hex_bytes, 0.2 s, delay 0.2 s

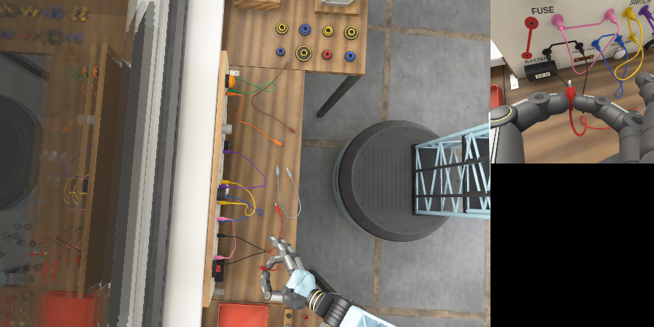R 74 1306 -215, -71 61 36, 42 -5 91, 4, tips 0 -16 158, 30 94 177, 0 11 162, -30 95 176. Base. Camera 1467, 1 100 9, 100 -1 0

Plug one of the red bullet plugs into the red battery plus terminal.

67478D8AA71C7A5874FFF8007E680D80080080080082C81A800810807800800800
